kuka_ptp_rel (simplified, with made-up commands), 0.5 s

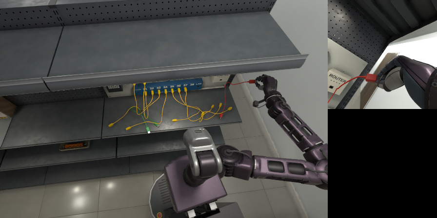R joints 66 126 -67 126 14 -21 98, 377 -495 1358, 72 -17 -67, 61 -30 73, 6, tips 12 28 105, 17 47 105, 3 44 104, -10 42 101, -23 43 92. Torso joints 840. Base. Camera 2 109 2001, 48 -14 -87, -29 -96 -1

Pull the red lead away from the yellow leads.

PTP_REL {A1 -15.80, A2 -10.05, A3 10.09, A4 -4.25, A5 15.85, A6 -9.69, A7 -0.40}
GRIP(0.5)
SET_middle({middle_x 0.0, middle_y 0.9, middle_z 1.0})
